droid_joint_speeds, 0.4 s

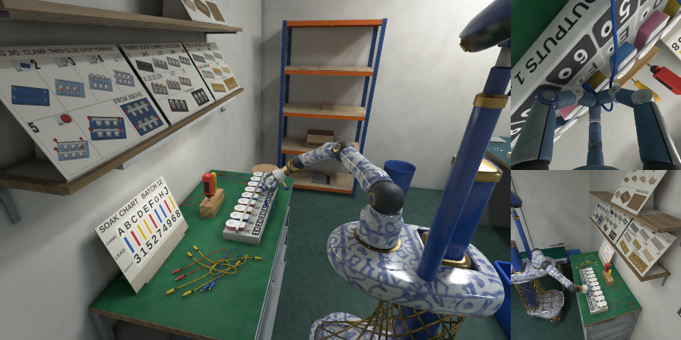R joints 71 78 32 54 29 46 -109, 583 -448 78, 76 25 -60, 54 28 79, 2, tips 0 -9 130, 10 3 133, -7 2 133. Torso joints 589. Base. Camera 305 870 837, 21 -87 -43, -97 -24 0

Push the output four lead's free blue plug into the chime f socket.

[-0.04, -0.03, -0.07, -0.01, -0.04, 0.00, 0.08, 1.00, 0.000, 0.000, 0.000, 0.000, 0.000, 0.000, 0.000, 0.000, 0.000, 0.000, 0.000, 0.000, 0.000]
